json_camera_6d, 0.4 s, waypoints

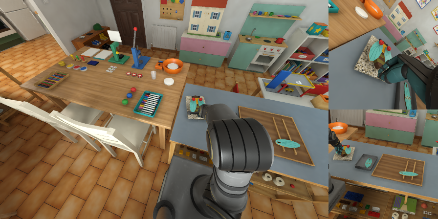R 225 41 715, 0 61 80, 37 -74 56, 0, tips 13 39 103, 18 49 105, 4 40 104. Base. Camera 672, 0 -60 -80
{"arm": {"position": [0.225, 0.041, 0.715], "rotation": [-0.927, -0.301, 0.224, 0.375, -0.737, 0.562], "gripper": 0.000, "thumb": [0.013, 0.039, 0.103], "index": [0.018, 0.049, 0.105], "middle": [0.004, 0.040, 0.104]}, "base": [0.000, 0.000, 0.000]}

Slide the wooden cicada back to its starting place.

{"arm": {"position": [0.222, 0.078, 0.750], "rotation": [-0.984, -0.146, 0.104, 0.180, -0.782, 0.596], "gripper": 0.000, "thumb": [0.013, 0.039, 0.102], "index": [0.018, 0.049, 0.104], "middle": [0.004, 0.041, 0.105]}, "base": [0.000, 0.000, 0.000]}
